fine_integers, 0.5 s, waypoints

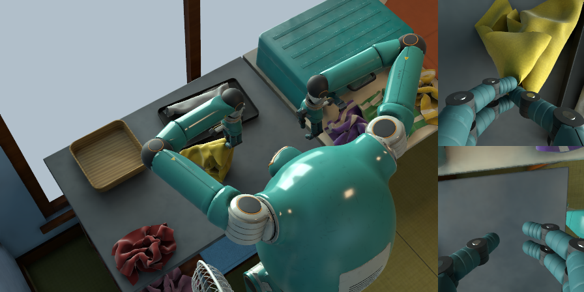R 302 -213 903, -2 1 -100, -100 1 2, 24, tips 0 -21 145, 12 21 147, -12 20 147. L 402 38 895, -2 0 -100, 100 -2 -2, 0, tips 0 6 145, 12 -2 146, -12 -3 147. Base. Camera -393 620 2466, 43 -29 -85, -53 -85 2
30189,-21302,90306,22032,-22256,-314,2445,0,-2120,14526,1152,2052,14658,-1151,2018,14656,40171,3762,89506,-22283,-21943,196,0,0,632,14493,1152,-207,14611,-1151,-305,14714,0,0,0

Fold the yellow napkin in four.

29957,-21821,90313,22035,-22247,-320,2418,0,-2099,14521,1151,2115,14660,-1152,1985,14647,40113,-2907,84878,-22306,-21982,186,0,0,-1901,12960,1152,1752,13546,-1152,1833,13507,-7,-5,0
